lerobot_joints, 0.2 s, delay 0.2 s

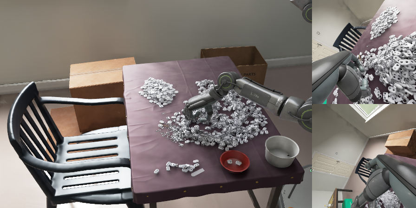R joints 44 9 97 55 -76 78, 732 2 547, -8 99 -12, 93 3 -37, 114, tips 18 -13 147, 25 124 148, 5 125 149, -15 125 145, -33 123 122. L joints 13 7 84 -17 -66 25, 630 364 34, -6 17 -98, -93 -37 -1, 13, tips 20 -33 128, 21 -76 129, 8 -52 88, -12 -48 78, -25 -46 71. Torso joints 859. Camera 109 1273 921, 50 -62 -60, -79 -61 -3
{"right_j1.pos": 44.2, "right_j2.pos": 8.7, "right_j3.pos": 97.3, "right_j4.pos": 55.3, "right_j5.pos": -75.9, "right_j6.pos": 77.5, "right_grip.pos": 100, "right_thumb_x.pos": 17.8, "right_thumb_y.pos": -12.6, "right_thumb_z.pos": 147.0, "right_index_x.pos": 25.1, "right_index_y.pos": 124.1, "right_index_z.pos": 148.4, "right_middle_x.pos": 4.7, "right_middle_y.pos": 124.6, "right_middle_z.pos": 149.1, "right_ring_x.pos": -14.9, "right_ring_y.pos": 125.1, "right_ring_z.pos": 144.7, "right_little_x.pos": -33.4, "right_little_y.pos": 123.0, "right_little_z.pos": 122.4, "left_j1.pos": 12.7, "left_j2.pos": 7.2, "left_j3.pos": 83.7, "left_j4.pos": -17.2, "left_j5.pos": -65.6, "left_j6.pos": 25.3, "left_grip.pos": 11, "left_thumb_x.pos": 20.4, "left_thumb_y.pos": -33.3, "left_thumb_z.pos": 127.8, "left_index_x.pos": 20.8, "left_index_y.pos": -76.3, "left_index_z.pos": 129.3, "left_middle_x.pos": 7.8, "left_middle_y.pos": -51.5, "left_middle_z.pos": 88.2, "left_ring_x.pos": -12.1, "left_ring_y.pos": -47.8, "left_ring_z.pos": 78.4, "left_little_x.pos": -25.1, "left_little_y.pos": -46.1, "left_little_z.pos": 70.8, "t1.pos": 859.0}

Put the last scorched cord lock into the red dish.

{"right_j1.pos": 44.2, "right_j2.pos": 8.7, "right_j3.pos": 97.3, "right_j4.pos": 55.3, "right_j5.pos": -75.8, "right_j6.pos": 77.5, "right_grip.pos": 100, "right_thumb_x.pos": 17.7, "right_thumb_y.pos": -12.6, "right_thumb_z.pos": 147.0, "right_index_x.pos": 25.1, "right_index_y.pos": 124.1, "right_index_z.pos": 148.4, "right_middle_x.pos": 4.7, "right_middle_y.pos": 124.6, "right_middle_z.pos": 149.1, "right_ring_x.pos": -14.9, "right_ring_y.pos": 125.1, "right_ring_z.pos": 144.7, "right_little_x.pos": -33.4, "right_little_y.pos": 122.9, "right_little_z.pos": 122.4, "left_j1.pos": 12.7, "left_j2.pos": 7.1, "left_j3.pos": 83.4, "left_j4.pos": -17.4, "left_j5.pos": -65.2, "left_j6.pos": 25.4, "left_grip.pos": 11, "left_thumb_x.pos": 20.3, "left_thumb_y.pos": -33.8, "left_thumb_z.pos": 127.0, "left_index_x.pos": 20.1, "left_index_y.pos": -77.8, "left_index_z.pos": 129.3, "left_middle_x.pos": 8.0, "left_middle_y.pos": -51.7, "left_middle_z.pos": 88.5, "left_ring_x.pos": -11.9, "left_ring_y.pos": -47.6, "left_ring_z.pos": 79.2, "left_little_x.pos": -24.6, "left_little_y.pos": -46.1, "left_little_z.pos": 70.9, "t1.pos": 859.0}
